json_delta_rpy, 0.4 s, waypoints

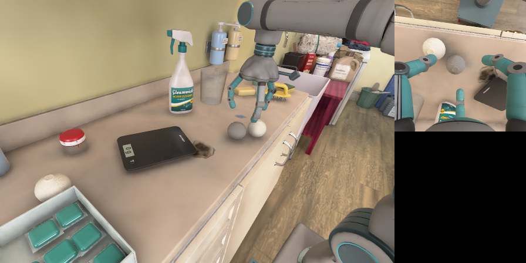R 440 -148 152, 0 1 -100, 26 96 1, 109, tips 0 -67 179, 55 31 179, -55 31 179. Camera 140 429 446, 58 -61 -55, -69 -72 7

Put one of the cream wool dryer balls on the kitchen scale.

{"arm": {"position": {"x": -2.2, "y": -63.6, "z": -32.2}, "rotation": {"roll": -0.3, "pitch": -0.2, "yaw": -4.2}, "grip": 0.50, "thumb": {"thumb_x": 0.0, "thumb_y": 10.1, "thumb_z": -1.1}, "index": {"index_x": -11.4, "index_y": -6.6, "index_z": -1.3}, "middle": {"middle_x": 11.4, "middle_y": -6.6, "middle_z": -1.3}}}
